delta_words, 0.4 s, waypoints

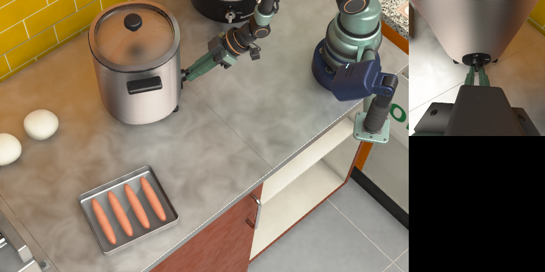R -19 1417 1056, -71 70 -10, -12 3 99, 10. Camera 1471, 1 85 52, 100 -1 0

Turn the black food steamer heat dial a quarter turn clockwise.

R right 2 down 2 near 8 tipnear 18 cw 11 tipleft 12 close 2
